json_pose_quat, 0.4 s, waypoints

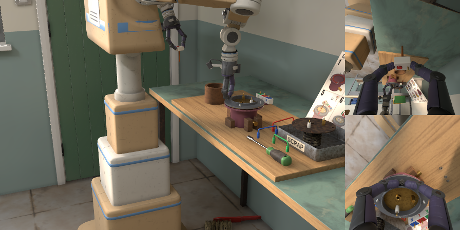R 310 -270 112, 0 0 -100, 70 71 0, 10, tips 0 -15 130, 0 12 131. L 332 269 218, 13 -46 -88, 97 26 0, 31, tips 0 24 146, 0 -23 146. Base. Camera -440 -1599 591, 34 88 -34, 93 -37 -1
{"right": {"position": [0.310, -0.270, 0.112], "rotation": [0.001, 0.380, 0.925, 0.001], "gripper": 0.010, "thumb": [0.000, -0.015, 0.130], "index": [0.000, 0.012, 0.131]}, "left": {"position": [0.332, 0.269, 0.218], "rotation": [0.198, 0.590, 0.769, -0.151], "gripper": 0.031, "thumb": [0.000, 0.024, 0.146], "index": [0.000, -0.023, 0.146]}, "base": [0.000, 0.000, 0.000]}

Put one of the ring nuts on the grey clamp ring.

{"right": {"position": [0.311, -0.270, 0.116], "gripper": 0.018, "thumb": [0.000, -0.017, 0.130], "index": [0.000, 0.017, 0.131]}, "left": {"position": [0.331, 0.269, 0.219], "gripper": 0.016, "thumb": [0.000, 0.012, 0.142], "index": [0.000, -0.007, 0.141]}}
